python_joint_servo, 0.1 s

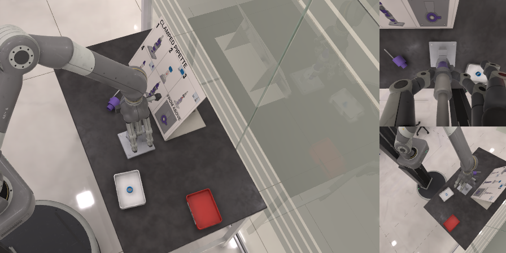R joints -25 41 -36 105 20 52 70, 597 -26 171, 0 0 -100, -37 -93 0, 35, tips 0 -29 175, 30 96 175, 0 29 177, -30 100 174. Torso joints 812. Camera 128 -600 1555, 39 27 -88, 72 -69 11
arm.servo_j([-0.434, 0.723, -0.620, 1.835, 0.348, 0.902, 1.216])
arm.gripper.move(0.035)
arm.move_thumb(0.000, -0.029, 0.175)
arm.move_index(0.030, 0.096, 0.175)
arm.move_middle(0.000, 0.029, 0.177)
arm.move_ring(-0.030, 0.100, 0.174)
torso.move(0.812)

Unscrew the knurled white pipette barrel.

arm.servo_j([-0.342, 0.676, -0.498, 1.850, 0.241, 0.854, 0.844])
arm.gripper.move(0.020)
arm.move_thumb(0.000, -0.004, 0.166)
arm.move_index(0.030, 0.094, 0.176)
arm.move_middle(0.000, -0.006, 0.163)
arm.move_ring(-0.030, 0.097, 0.176)
